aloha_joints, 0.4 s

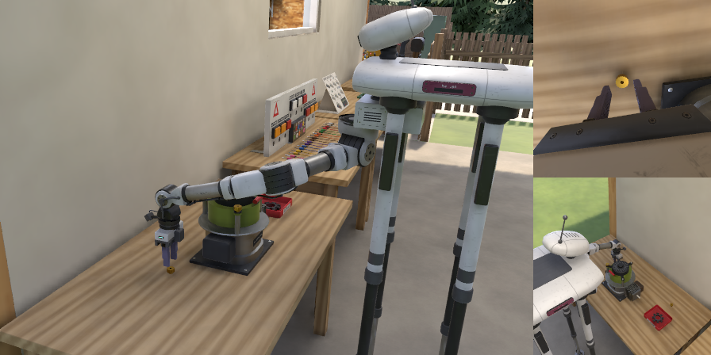R joints -67 87 108 68 86 72 -5, 755 350 52, 1 0 -100, 7 -100 0, 40. Torso joints 668. Base. Camera -17 1576 850, 32 -89 -33, -94 -35 3
[-1.178, 1.521, 1.876, 1.191, 1.502, 1.258, -0.082, 0.37, 0.668, 0.000, 0.000, 0.000]

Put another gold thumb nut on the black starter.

[-1.176, 1.513, 1.880, 1.184, 1.507, 1.251, -0.078, 0.37, 0.668, 0.000, 0.000, 0.000]
